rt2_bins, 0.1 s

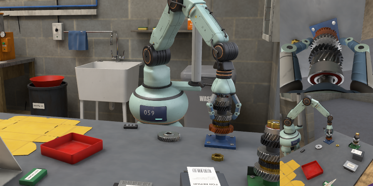R 394 349 122, 0 0 -100, -67 74 0, 78, tips 0 -47 147, 41 23 147, -41 24 147. Base. Camera 1669 333 487, -95 -24 -22, -24 97 -1

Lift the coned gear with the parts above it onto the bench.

0 128 128 128 128 128 128 149 128 140 121 115 120 116 140 120 116 128 128 128
